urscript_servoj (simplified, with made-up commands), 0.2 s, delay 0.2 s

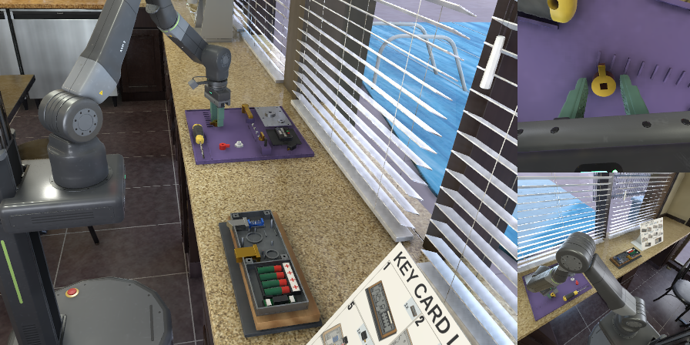R joints -41 46 85 0 49 24, 489 290 896, 0 0 -100, -30 95 0, 40. Torso joints 481. Base. Camera 261 -1140 1544, 23 83 -51, 97 -24 5
servoj([-0.7214, 0.8050, 1.4855, -0.0032, 0.8532, 0.4176])
rq_move(162)
set_torso([0.481])
set_base([0.000, 0.000, 0.0000])

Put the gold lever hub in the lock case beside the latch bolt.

servoj([-0.7213, 0.8063, 1.4840, -0.0034, 0.8545, 0.4175])
rq_move(254)
set_base([0.000, 0.000, -0.0001])
